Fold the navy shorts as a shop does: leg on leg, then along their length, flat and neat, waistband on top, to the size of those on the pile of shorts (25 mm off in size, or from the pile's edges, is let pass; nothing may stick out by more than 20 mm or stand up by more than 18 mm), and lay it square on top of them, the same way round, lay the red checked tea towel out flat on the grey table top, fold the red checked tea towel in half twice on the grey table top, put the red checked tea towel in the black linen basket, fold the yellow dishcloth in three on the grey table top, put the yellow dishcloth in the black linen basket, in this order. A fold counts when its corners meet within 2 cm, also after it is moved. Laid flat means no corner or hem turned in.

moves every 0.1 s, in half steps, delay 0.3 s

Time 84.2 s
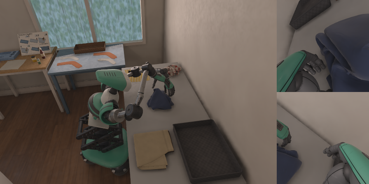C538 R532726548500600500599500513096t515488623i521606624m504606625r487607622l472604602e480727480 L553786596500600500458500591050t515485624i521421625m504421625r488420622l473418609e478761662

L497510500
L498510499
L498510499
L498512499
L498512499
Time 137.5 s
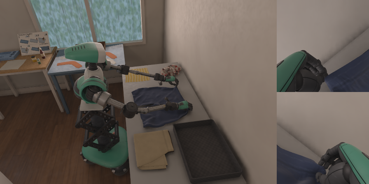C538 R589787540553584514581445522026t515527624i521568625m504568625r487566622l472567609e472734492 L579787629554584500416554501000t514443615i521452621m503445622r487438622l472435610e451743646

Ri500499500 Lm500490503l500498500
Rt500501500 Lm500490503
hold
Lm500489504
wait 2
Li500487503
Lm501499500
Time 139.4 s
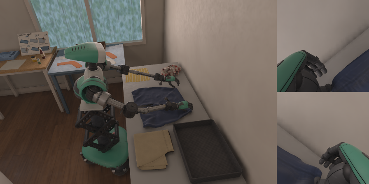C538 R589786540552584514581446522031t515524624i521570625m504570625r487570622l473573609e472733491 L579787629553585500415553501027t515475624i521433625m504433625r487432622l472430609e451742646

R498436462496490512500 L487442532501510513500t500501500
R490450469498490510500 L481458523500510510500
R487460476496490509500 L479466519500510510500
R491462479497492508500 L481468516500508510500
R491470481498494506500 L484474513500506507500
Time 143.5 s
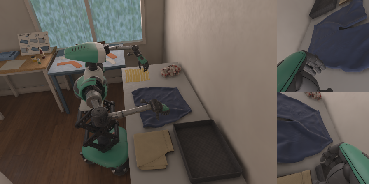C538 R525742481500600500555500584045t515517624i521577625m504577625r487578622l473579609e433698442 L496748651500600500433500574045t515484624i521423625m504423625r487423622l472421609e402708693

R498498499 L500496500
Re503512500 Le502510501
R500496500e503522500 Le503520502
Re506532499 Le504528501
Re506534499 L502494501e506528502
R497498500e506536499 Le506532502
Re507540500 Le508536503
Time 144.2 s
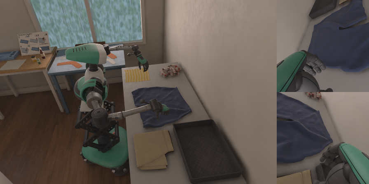C538 R525742480500600500555500584045t515517624i521577625m504577625r487578622l473579609e433700442 L496748651500600500433500574045t515484624i521423625m504423625r487423622l472421609e402710693

Re510542500 Le510538502
Re512544501 Le513540502
R500498500e513544502 Le513542502
R498498499500498500500e513542502 L500500500e516540502
R498500499e513536502 Le514536500
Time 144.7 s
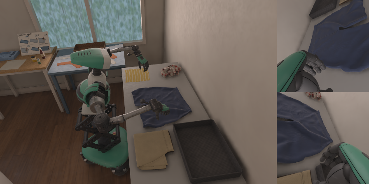C538 R525742481500600500555499584045t515517624i521577625m504577625r487578622l473579609e434710442 L496747651500600500433500574045t515484624i521423625m504423625r487423622l472421609e404719694

Re513528502 Le513530502
R500500500499500502500e510522502 L500500500e512524501
Re509516501 L500502500e509516501
Le506508499
hold
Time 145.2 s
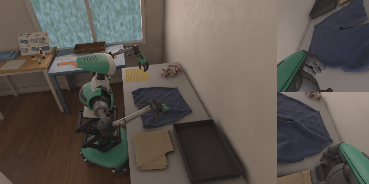C538 R525742480500600500554500584045t515517624i521577625m504577625r487578622l473579609e438722442 L496747651500600500433500574045t515484624i521423625m504423625r487423622l472421609e408730694

hold
hold
hold
R499504504 L503502500
R496504519500498500500 L514504498
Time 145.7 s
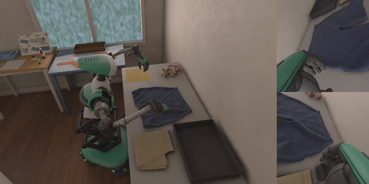C538 R525742480500600500554500584045t515517624i521577625m504577625r487578622l473579609e439723443 L496747651500600500433500574045t515484624i521423625m504423625r487423622l472421609e408731695

R492504539500496500500 L530506496501502498500
R488508562500492500500 L548512495504504498500
R485512580500490500500 L560516491504504498500
R482512588500490500500 L566516490503504495500
R481512589500490500500 L566516490503504495500
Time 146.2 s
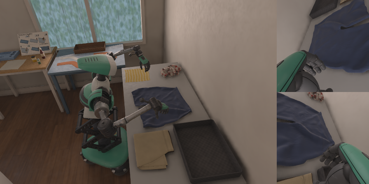C538 R524743486500600500552500585045t515517624i521577625m504577625r487578622l473579609e439723443 L500748650501600500433500575045t515484624i521423625m504423625r487423622l472421609e411731694

R481514589500488500500 L564516489503504495500
R481516589501488498500 L562516488503504495500
R481516589503490500500e521478512 L562516488503504495500e549502479
R480516587502490501500 L560516488503504495500
R480516587500490500500 L557516489503504495500
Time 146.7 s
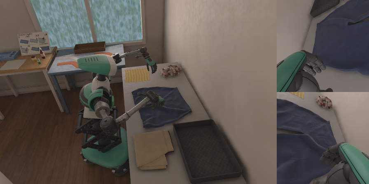C538 R518747512500600499542500591045t515517624i521577625m504577625r487578622l473579609e443720445 L519753648504600503437500577045t515484624i521423625m504423625r487423622l472421609e430735689

R479518588500490500500 L554516486503504495500
R481518589500490500500 L552516485503504495500
R480518587500488500500 L551516487503504495500
R480518587501488498500e537470534 L548518487503504495500
R480518587503490500500 L546518486503504495500
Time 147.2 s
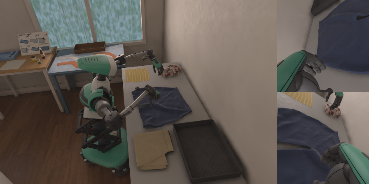C538 R513751536500600499533501594045t515517624i521577625m504577625r487578622l473579609e452713451 L535758644507600506440500580045t515484624i521423625m504423625r487423622l472421609e443736682

R480518587502490501500 L543518484503504495500
R480520587500490500500 L543518484503506495500
R480522587501490498500 L540518484502506494500
R480522587501492498500 L540518484502504494500
R480524587501492498500 L538518485503504495500
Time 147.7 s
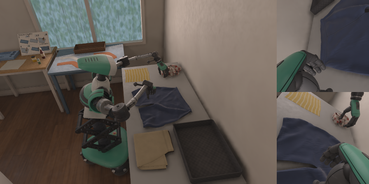C538 R508756557500600499524501597045t515517624i521577625m504577625r487578622l473579609e461707459 L546762641511599508443499582045t515484624i521423625m504423625r487423622l472421609e451737676

R479524585501490498500 L539518483503504495500
R479526585502490501500e538486568 L537518482503504495500
R480526584502490501500e531480574 L534520483503504495500
R480526584500490500500e527478580 L534520483502504494500
R480526584501492498500e522480584 L534520483502506494500
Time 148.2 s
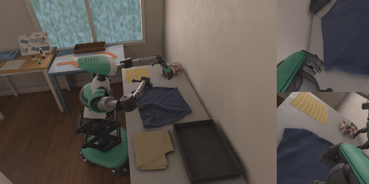C538 R502762580500600499515500599045t515517624i521577625m504577625r487578622l473579609e472703475 L557767637515598510446500584045t515484624i521423625m504423625r487423622l472421609e459738668

R479528585501492498500e519486584 L533518481
R480530584501490498500e518496586 L530520482503504495500
R480530584501490498500e512498587 L528520481503504495500
R478532583500492500500e507500588 L527520482503504495500
R478530583502492501500e505508587 L525518481503506495500
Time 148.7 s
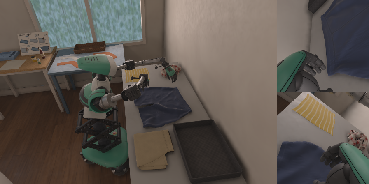C538 R496770603500600499507501600045t515517624i521577625m504577625r487578622l473579609e479698497 L567773633519598511450500586045t515484624i521423625m504423625r487423622l472421609e466738658

R481530579503490500500e506520575 L524518480
R484526564501492498500e504522564 L517516483502504497500
R487518547501494498500e502520546 L512512486
R493508524 L506504495
R497502508
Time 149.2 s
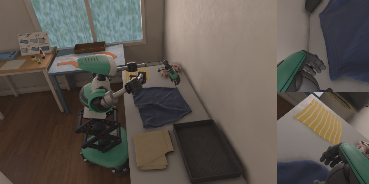C538 R490778625500600500498500600045t515517624i521577625m504577625r487578622l473579609e481700521 L574779628523597512453499588045t515484624i521423625m504423625r487423622l472421609e471737646

hold
hold
R498508499 L501506498
R500516500 L501514498500500497500
R499524502 L502522494
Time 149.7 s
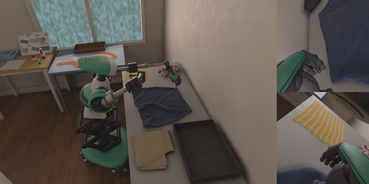C538 R489780629500600500496500600045t515517624i521577625m504577625r487578622l473579609e481702527 L575780627524596513454499589045t515484624i521423625m504423625r487423622l472421609e472736642

R499530502 L502526497
R497534500 L503528492
R499532502e510522507 L502528494
R499528502e509522501 L502524497
R499518502e507518500 L502516497e502500490
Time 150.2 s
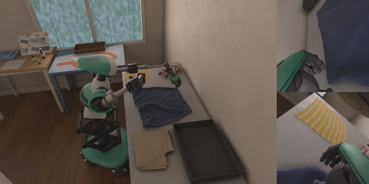C538 R488786630500600500496500600045t515517624i521577625m504577625r487578622l473579609e482704528 L576785626525596513454500589045t515484624i521423625m504423625r487423622l472421609e472739642

R497510500e504512501 Le501498491
hold
R498500499
hold
L500500500
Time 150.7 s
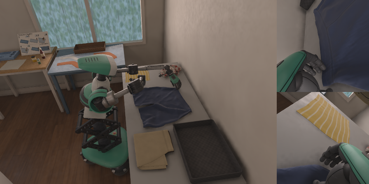C538 R488791630500600500496500600045t515517624i521577625m504577625r487578622l473579609e483709529 L576789625525596513454500589045t515484624i521423625m504423625r487423622l472421609e473739639

hold
R498500499 L500500500
R498502499 L500502500
R500504500 L502504501
R500506500 L502504501
R500506500 L500504500
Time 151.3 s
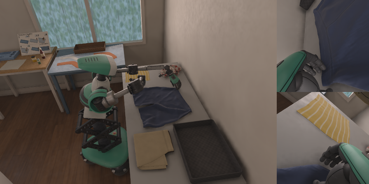C538 R488791630500600500496500600045t515517624i521577625m504577625r487578622l473579609e483709529 L576790625525596513454500589045t515484624i521423625m504423625r487423622l472421609e473740638

R500506500 L502504501
R500506500 L502504501
L500504500
L502506501
hold
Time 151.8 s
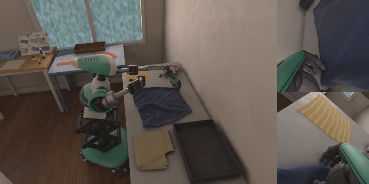C538 R488792630500600500496500600046t515517624i521577625m504577625r487578622l473579609e484710529 L577791625525596513454500589046t515484624i521423625m504423625r487423622l472421609e474739635

R500506500 L500506500i501500500
hold
Rt501503500r500495500l500496500 Lt500497500i501500500m500501500r500505500l500505500
Rt501510499i500496500m500498500r500494500l500495500 Lt501489499i500504500m500503500r500506500l500506500
R500504500t501503500i500499500m500499500r500497500l500497500 L499506502t500497500i500501500m500501500r500503500l500503500
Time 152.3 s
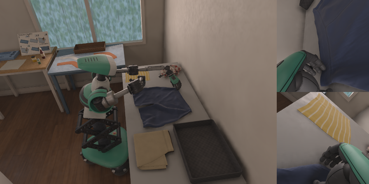C538 R488792630500600500496500600045t515517624i521577625m504577625r487578622l473579609e484710529 L577791625525596512454501589045t515484624i521424625m504423625r487423622l472421609e474738633

Rt501510499i500495500m500497500r500498500l500498500 L499508502t501490498i500506499m500503499r500503500l500503500
Rt501517497i499491499m500495499r500498500l500497500 Lt499501501i501501501m500502500r500501500l501500500
Rt503528492i499486497m500492498r500497500 L499506504t500498500i501501500m500501500r500502500l500502500
Rt502523493i500488497m500492498r500496500l500496500 Lt500489498i500506500m500504500r500502500l500502500
R502504501t501509498i500494499r500494500l500495500 Lt502479494i500512498m500507499r500503500l500503500
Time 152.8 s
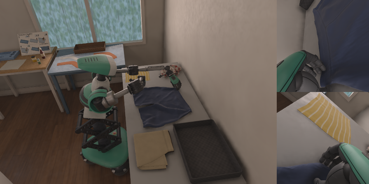C538 R488792630500600500496500600032t515526623i521571625m504574625r487572622l473574609e483710529 L577791625525596512454501589033t516475623i520427625m504426625r487429622l472426609e474738633

Rt500497503i500499501m500497501r500494500l500495500 Lt501485496i500510499m500506499r500503500l500503500
R500504500t500494503i500500501r500495500l500495500 Lt500496499i500505499r500504500l500504500
Rt500494502i500501501r500496500l500496500 L499506502t499504502m500502500r500504500l500505500
Rt500494502m500499501r500496500l500496500 Lt499507503i500499501r500504500
Rt500494502i500502501 Lt499507503i501498502m500500501
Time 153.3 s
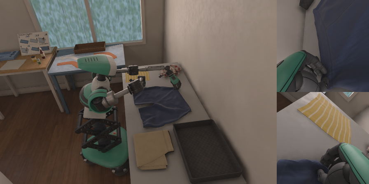C538 R488793630500600501496499600009t516540621i521562624m504565624r487565622l472567609e484710529 L577792625525596512454501589010t516459620i520436624m504433624r487433622l472430609e474738633

Rt500494502 Lr500502500l500502500
Ri500502501 Lt500503501m500500501r500502500l500502500
Rt500495502r500499500l500499500 L500508503m500501500r500502500l500503500
Rt500495502m500501500r500500499l500500501 Lt500502501r500501500l500501500
Rt500492502i500504501m500502501r500504500l500504501 Lt500504501i500497501m500499500r500497500l500497500
R501506498t500490501i500505500m500504500r500508500l500508500 Lt500507501i500495501m500497500r500493500l500493500
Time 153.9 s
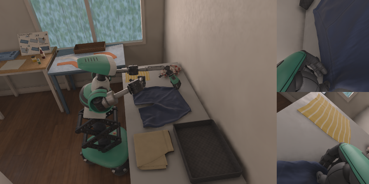C538 R488793630500600501496499600013t515536622i521563625m504565625r487561622l472563609e484710529 L577791625525596512454501589018t515467623i521436625m504433625r487437622l472435609e474738633

Rt500489501i500506500m500504500r500508500l501508500 Lt500507500r500493500l500493500
R501506498t500490501i500505500m500504500l500506499 Lt500506500i501494501
Rt500490502m500502500 Lt500506500i501493501r500498500
Rt500491502i500502501l500501500 Li501492501
Rt500492502 Lt500505501i501492501
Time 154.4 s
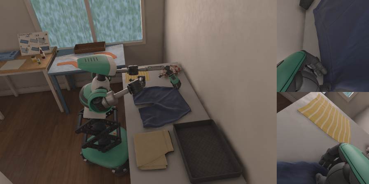C538 R488793630500600500496500600024t515530623i521568625m504568625r487568622l473570610e484710529 L577791625525596512454501589024t515472624i520436625m504431625r487431622l472430609e474738632

Rt500493501i500499500 Li501492501
Rt500494501 Lt500499500
hold
Li501494502
Lt500496500i500498501m500501500r500504500l500504500
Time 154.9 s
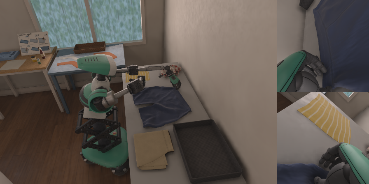C538 R488792630500600500496500600031t515524624i521570625m504570625r487570621l473572609e484710529 L576791625525596512454501589032t515478625i521431625m504431625r487430622l472429609e474738633

Rt500499500r500497500l500496500 Lt501488498i500503500m500503500r500505500
Rt501507499i500496500m500498500r500495500l500494500 Lt502479495i500509498m500506499l500504500
Rt500502500i500498500r500499500l500499500 Lt502478493i500512497m500507498r500503500l500503500
Rt500506499i500497499r500497500l500497500 Lt501489496i500508498r500503500l500504500
Rt501514497i500493498m500496499r500497500l500497500 Lt499501501i500502500m500502500r500504500l501504500
Rt502520494i500490497m500495498 Lt499508504i500498502r500504500l501503500
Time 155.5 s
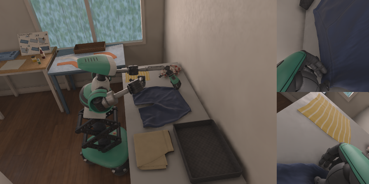C538 R488792630500600500496500600028t515525624i521567625m504569625r487566621l472568609e483710529 L577791625525596512454501589011t516462621i521436624m504435625r487435622l472433609e474738632

Rt500497501i500501501m500499500r500501500l500501500 Lr500502500
Rt500496502i500502501m500500501r500498500l500499500 Lt499508503i500497502m500498501r500499500l500499500
Rt500504499i500498500m500498500r500497500l500498500 Lt499509502i500495501m500497501r500496500l500496500
Rt501515495i500492497m500495498l500497500 Lt499509502i500495501r500495500l500495500
Rt501511497i500494499m500496499r500497500l500497500 Li501494501
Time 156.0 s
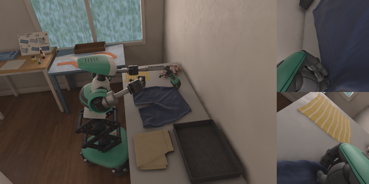C538 R488793630500600500496500600014t516535622i521562624m504565625r487564621l472566609e484710529 L577791625525596512454500589008t516462623i521440624m504438624r487439622l473437609e474738632

Rt501502500i500498500 Lt500504501i501494502
Rt501501500r500498500l500498500 Lt500501500i501496502m500502500r500502500l500502500
Rt501503499i500497499m500498500r500497500l500498500 Lt500496499i500497501m500501500r500506500l500506500
Rt501502500i500498500l500498500 Lt501489497i500501500m500502499
Rt501500500i500499500m500499500 Lt502484496i500504499m500503499
